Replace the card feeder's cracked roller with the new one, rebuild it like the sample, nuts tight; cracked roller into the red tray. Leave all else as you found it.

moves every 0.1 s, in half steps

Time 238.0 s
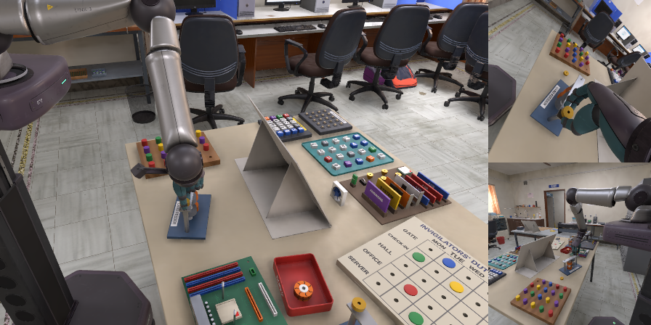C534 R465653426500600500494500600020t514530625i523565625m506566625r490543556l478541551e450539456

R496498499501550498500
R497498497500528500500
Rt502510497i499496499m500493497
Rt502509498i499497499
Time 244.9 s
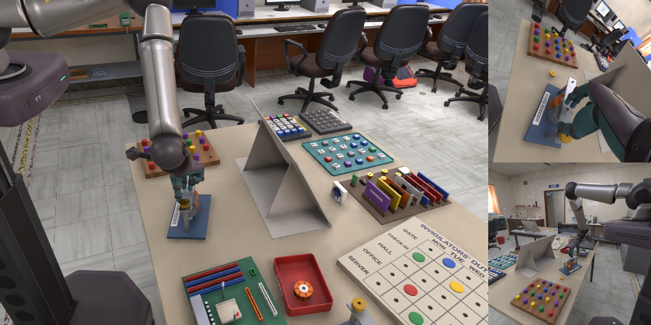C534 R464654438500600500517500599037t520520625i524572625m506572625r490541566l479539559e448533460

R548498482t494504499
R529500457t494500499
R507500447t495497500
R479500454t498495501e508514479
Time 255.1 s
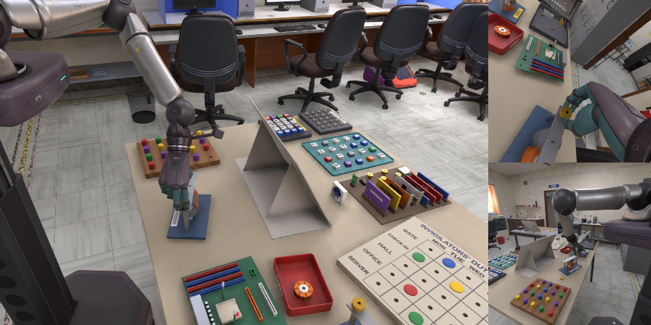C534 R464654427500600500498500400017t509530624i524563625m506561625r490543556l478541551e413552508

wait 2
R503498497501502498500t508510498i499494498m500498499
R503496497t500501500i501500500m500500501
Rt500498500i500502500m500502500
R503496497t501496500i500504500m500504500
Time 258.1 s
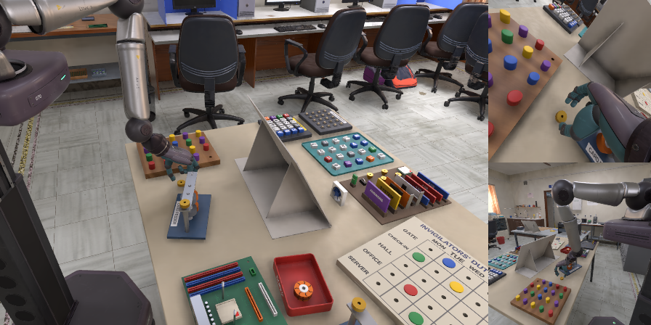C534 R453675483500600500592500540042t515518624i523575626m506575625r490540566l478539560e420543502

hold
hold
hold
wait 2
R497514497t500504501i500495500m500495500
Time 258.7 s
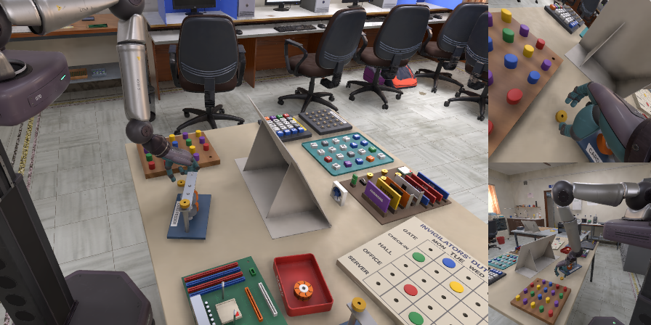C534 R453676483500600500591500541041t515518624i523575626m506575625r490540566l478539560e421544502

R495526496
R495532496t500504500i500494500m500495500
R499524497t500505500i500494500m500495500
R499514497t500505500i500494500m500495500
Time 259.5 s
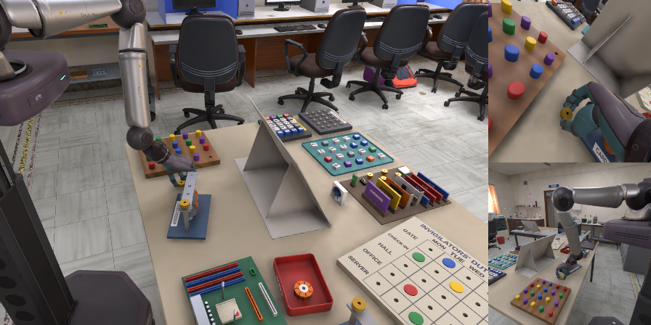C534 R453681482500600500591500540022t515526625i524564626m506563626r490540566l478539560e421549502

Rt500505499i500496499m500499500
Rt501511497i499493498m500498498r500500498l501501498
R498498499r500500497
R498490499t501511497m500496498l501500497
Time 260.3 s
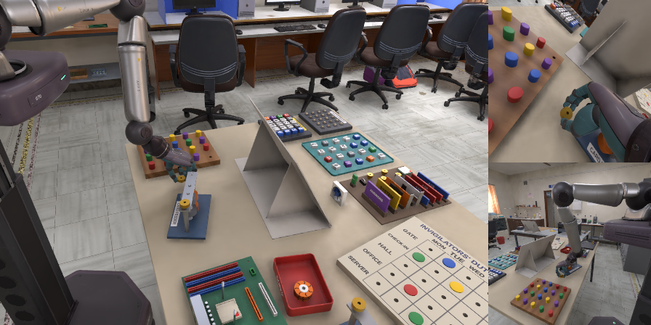C534 R453676482500600500591500541020t515528624i524563626m506563625r491540561l479539555e421545502

R498466499t501512497l501501498
R498480499i499492498r500501497l500501498
Rl500500498
hold
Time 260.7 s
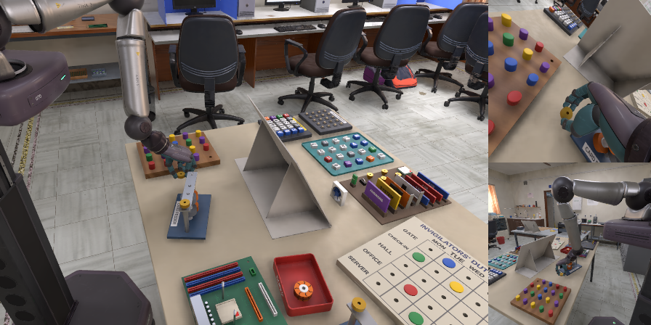C534 R453672482500600500591500540020t515528624i525562626m506563625r491541558l479540552e421540502

Rr499501499l500501499
hold
hold
R499480497500478500500t502512497r500501499e504490495
R499462497500454500500e511480487
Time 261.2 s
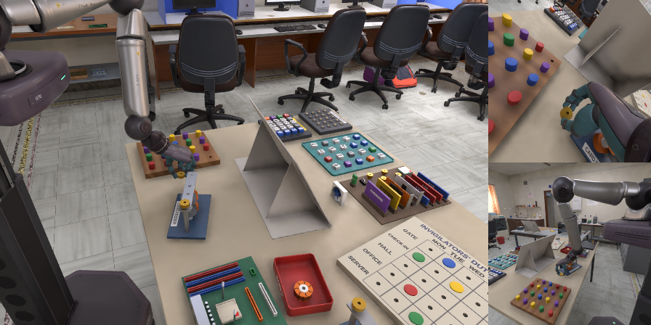C534 R452672483500600500590500543020t515528624i525562626m506563625r490542557l478542551e421540501

R501442496503420499500e524468475
R501434492502396501500e528466470
R502430488502378501500t502513497i498492497m500495498r500501499e525472473
R504428484499372502500t503515496i498491497m500494498e519476477
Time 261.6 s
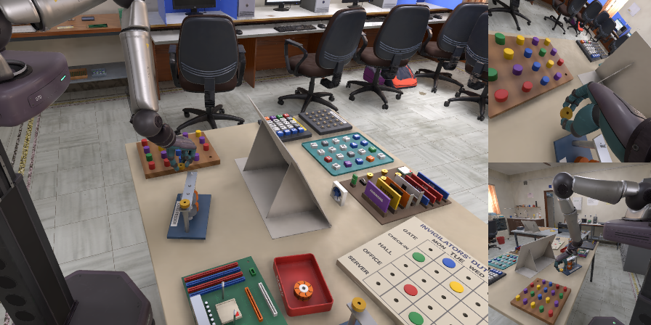C534 R453662482501600500555499584019t515528624i525562626m506563625r490542556l478542551e425535498

R508432478499370502500e515488484
R513434471499370502500e511498489
R520446458499370502500e512520492
R525458450499372502500
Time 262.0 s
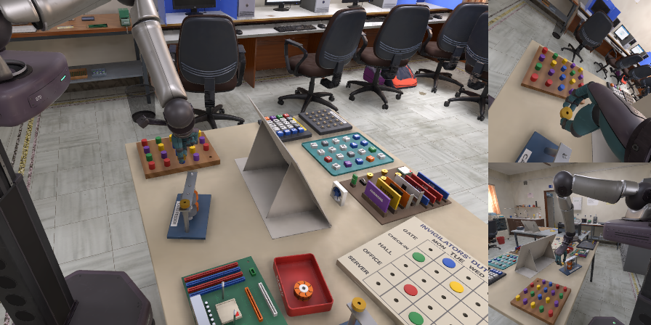C534 R455651478500600500482500598019t516528624i525562626m507562625r490543556l478542551e427534496

R531474441499372502500
R534488438499374502500
R536500439499388502500
R535508443499408502500
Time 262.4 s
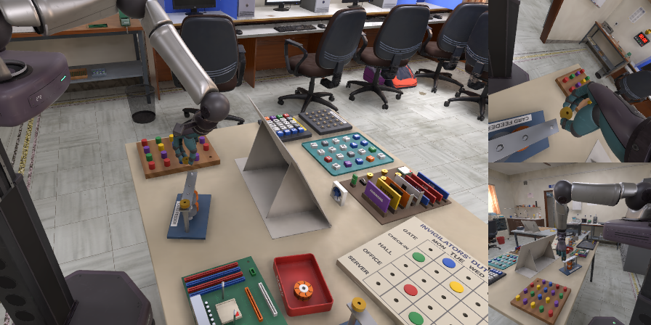C534 R461648468500600500420500560019t516528624i525562626m507562625r490543556l478542551e430541493

R524512458499436502500
R512512475500460500500
hold
R499502497498492499500
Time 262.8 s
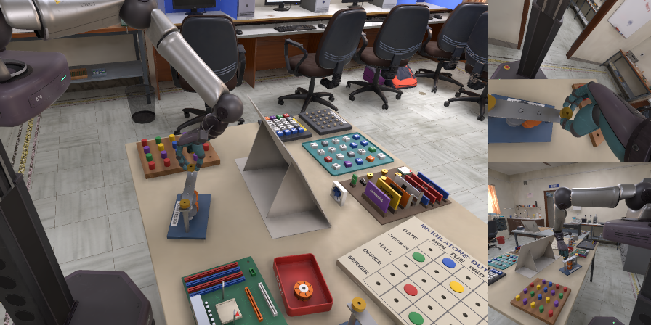C534 R465650463499600500406499534019t516528624i525562626m507562625r490543556l478542551e431547492

R499500497498498499500
hold
hold
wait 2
R498500499
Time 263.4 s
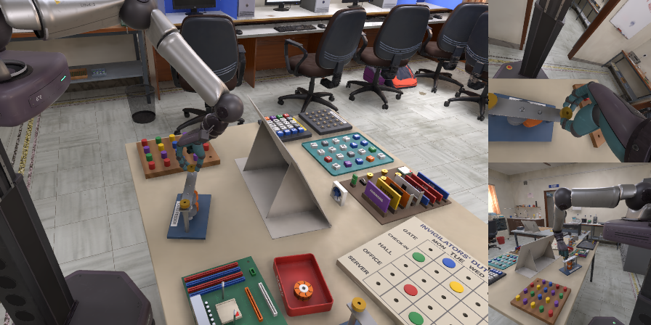C534 R465650463499600499406500533019t516528624i525562626m507562625r490543556l478542551e431547492

R498504499501500498500
R498508499
R498510499
R498510499
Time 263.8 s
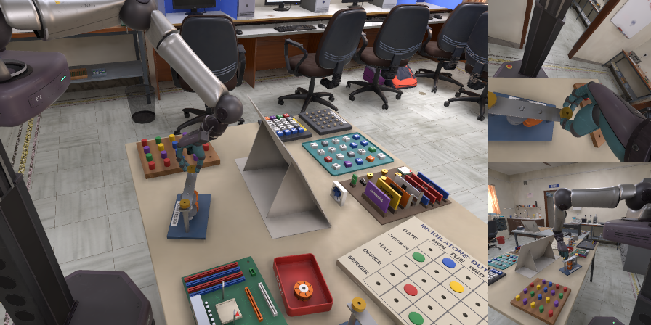C534 R465652463500600499406500533019t516528624i525562626m507562625r490543556l478542551e431548492

R499510497
hold
R499504497
hold
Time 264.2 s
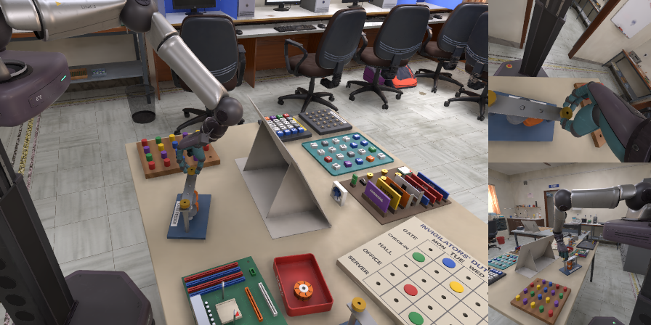C534 R465653463500600499406500533019t515528624i525562626m507562625r490543556l478542551e431549492

hold
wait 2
R499500497503502499500
R499498497503514499500
R499498497503530499500e508496490
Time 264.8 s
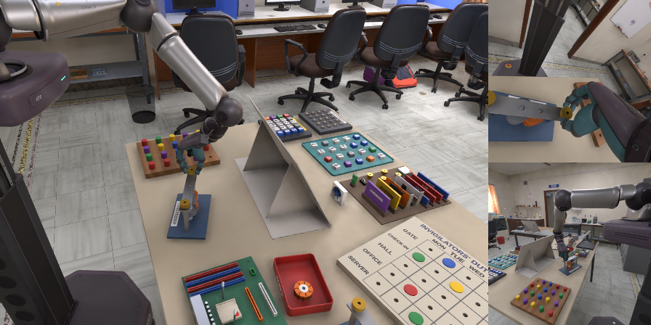C534 R465653463500600500406500535019t515528624i525562626m507562625r490543556l478542551e432549491

R499498497500552500500
R499500497500572500500
R499500497500588500500i497490497
R499498497503598499500
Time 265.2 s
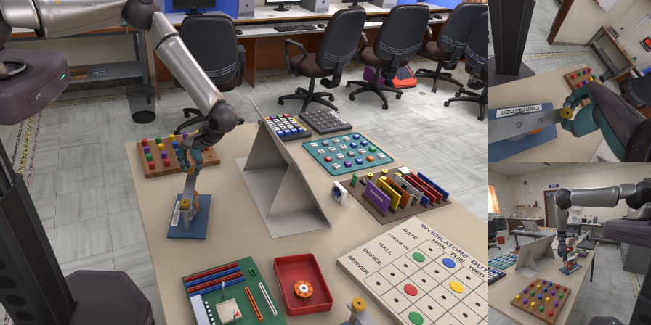C534 R465653463500600500425500567019t515528624i524562626m507562625r490543556l478542551e434546488

R499498497503596499500
R501498498500588500500e510470485
R499498497500570500500
R499498497500550500500
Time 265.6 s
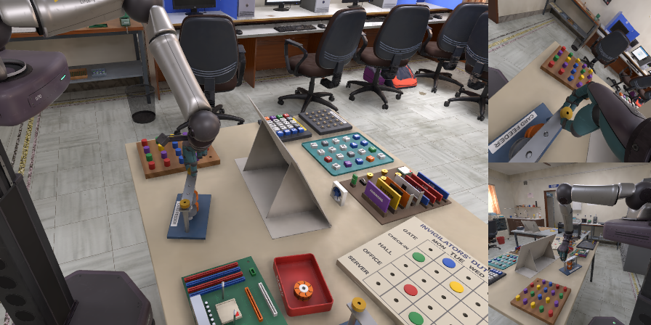C534 R465653463500600500469500595019t515528624i524563626m506562625r490543556l478542551e436540485

R499498497501528498500
hold
R499498497500504500500
hold
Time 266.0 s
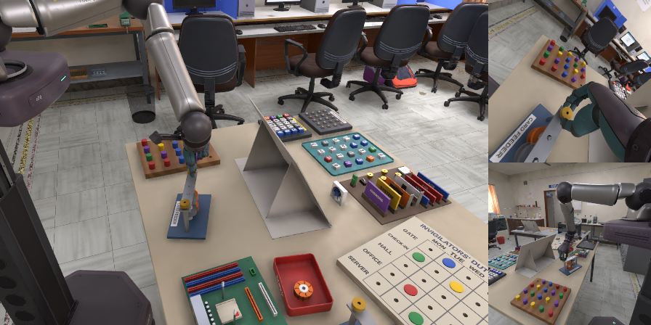C534 R465653463500600500481500598019t515528624i524563626m506562625r490543556l478542551e437539484

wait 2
Rt501507499i499495499m500497499
R498496495t500499500i500499500m500499500
Rt500498500i500502500m500502500
Rt500496500i500504500m500504500
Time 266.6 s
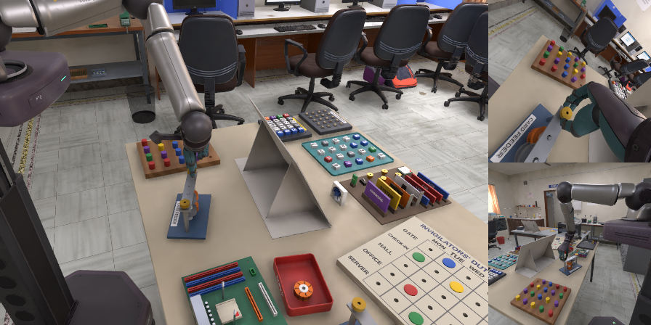C534 R465653463500600500481500598023t515526624i524564626m506564626r490543556l478542551e437539484

Rt500493500i499510499m500509499r500499502l500499502
Rt500495500i499509499m500509500r500497503l500499504
Rt500498500i500506499m500506500r500498506l500499503
Ri500501500m500501500r500499504l501499505
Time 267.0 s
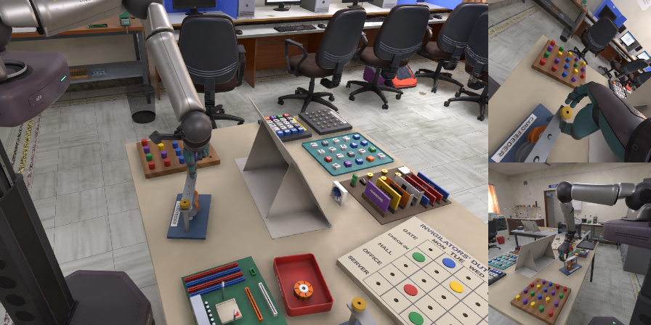C534 R465653463500600500481500598037t515521624i523574625m507573625r490540559l478540554e437539484

Ri500499500
Rr500500502l501499504
R486500508i500499500r500500502l500500502
R469500520r500500502
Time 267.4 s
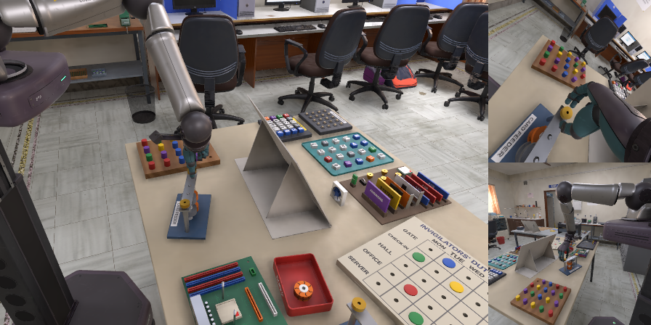C534 R465653463500600500481500598036t515521624i523573625m506573625r490540563l479539559e437538484

R461498536r500500502l500500501
R465498547r500500502
R487498551r500500502
R512498547
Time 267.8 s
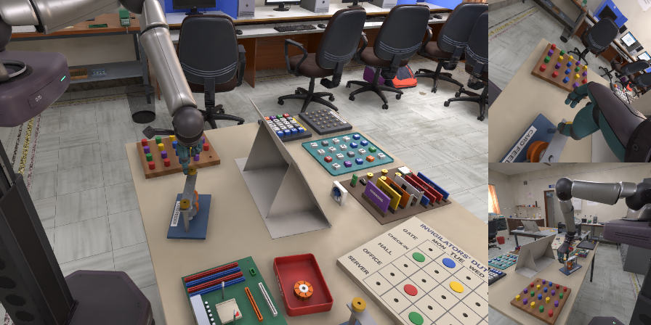C534 R459653470500600500482500598040t517517625i523573625m506573625r490540565l479539560e433536489

R535498532t497505499e495506507
R550498510t495505499
R546500485t493502499
R534500461t493499500
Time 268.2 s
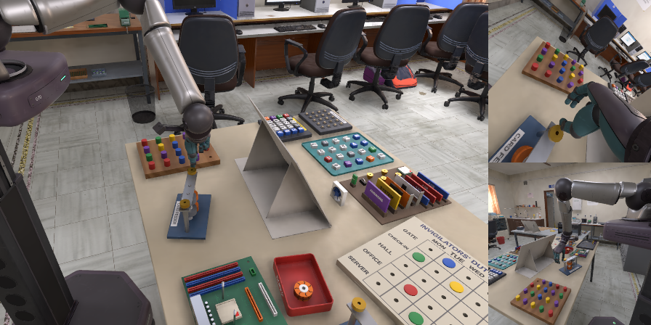C534 R466653474500600500481500598031t516526623i523573625m506573625r490540566l479539560e433537489

R510500450t496496501
R485498449t498495501
R464498465t501495501
R452498486t504496501
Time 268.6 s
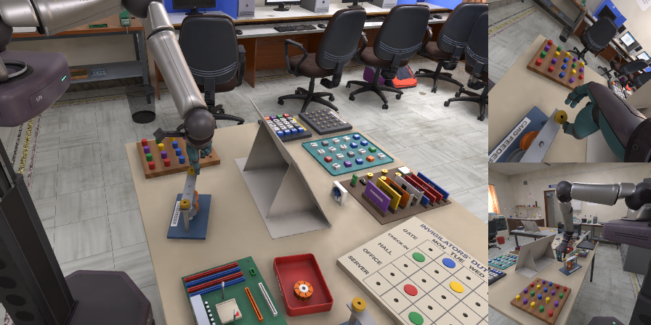C534 R466653466500600500481500598036t508522624i523573625m506573625r490540566l479539560e436538486

R451500511t507498501
R461500535t508502500
R484500547t507506500e476494529
R511498549t504509499
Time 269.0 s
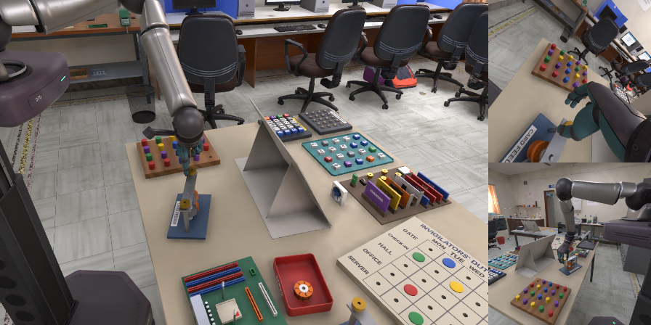C534 R459653469500600500482500598043t517514625i523573625m506573625r490540566l479539560e433536489

R534498534t500510499
R549498512t497508499
R548498486t494504499
R535498464t494500500
